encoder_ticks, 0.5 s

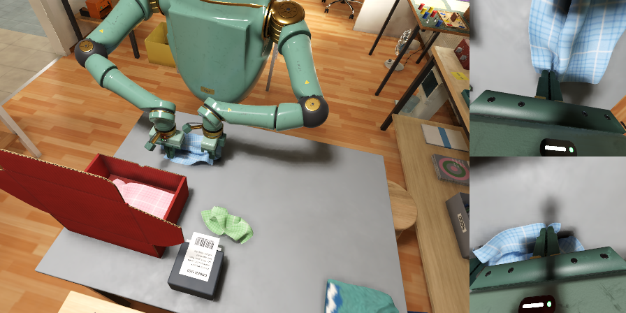R joints 82 15 -104 94 97 -87 102, 425 -30 15, 1 -1 -100, 13 -99 1, 2. L joints 77 35 -98 116 93 -95 30, 381 121 37, 1 0 -100, -99 -12 -1, 2. Torso joints 306. Base. Camera 920 361 784, -59 -17 -79, -35 93 6
2978,2222,859,3121,3149,1055,3210,2,2921,2451,934,3367,3106,963,2384,2,306,0,0,2048

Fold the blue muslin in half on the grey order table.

3039,2236,867,3196,3209,1016,3267,0,2965,2475,937,3421,3155,936,2415,0,307,0,0,2048
